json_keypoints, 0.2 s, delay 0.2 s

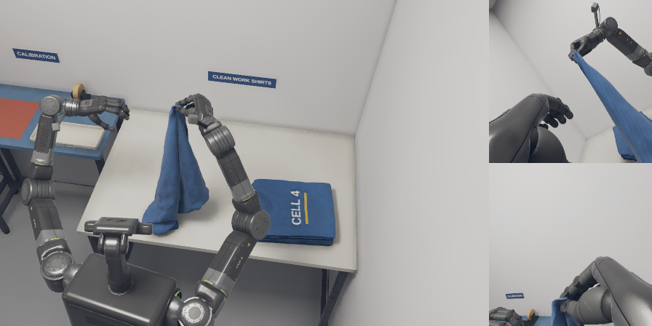R 546 19 1406, 19 87 -46, 91 2 41, 0, tips 15 41 125, 22 51 126, 5 51 126, -13 47 122, -28 49 110. L 549 262 1252, 24 -66 -71, -25 67 -70, 69, tips 15 -5 124, 21 -89 125, 4 -89 125, -12 -90 122, -27 -88 110. Base. Camera -467 -479 2444, 63 17 -76, 31 -95 4
{"right": {"points": [522.7, -85.5, 1461.4, 536.6, 18.4, 1402.3, 554.9, 18.8, 1410.5], "thumb": [14.5, 40.7, 125.1], "index": [21.6, 51.0, 125.8], "middle": [4.9, 51.5, 125.8], "ring": [-12.6, 46.9, 121.8], "little": [-28.1, 48.8, 109.5]}, "left": {"points": [521.1, 341.8, 1336.8, 538.5, 292.0, 1220.1, 560.4, 232.4, 1283.0], "thumb": [15.0, -4.5, 124.2], "index": [21.2, -88.8, 125.2], "middle": [4.2, -88.9, 125.1], "ring": [-12.5, -89.9, 121.9], "little": [-26.8, -87.6, 109.6]}, "base": [0.0, 0.0, 0.000]}

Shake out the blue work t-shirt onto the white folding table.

{"right": {"points": [505.9, -81.5, 1532.3, 528.7, 17.5, 1467.6, 545.8, 18.3, 1478.0], "thumb": [19.3, 74.6, 108.5], "index": [18.8, 30.9, 116.8], "middle": [5.0, 42.0, 121.0], "ring": [-12.6, 46.8, 121.8], "little": [-27.9, 49.6, 109.5]}, "left": {"points": [520.9, 341.9, 1336.9, 538.3, 292.0, 1220.2, 560.2, 232.5, 1283.1], "thumb": [15.0, -4.2, 124.2], "index": [21.1, -88.2, 125.2], "middle": [4.2, -89.1, 125.1], "ring": [-12.4, -90.1, 121.9], "little": [-27.6, -91.2, 108.2]}}
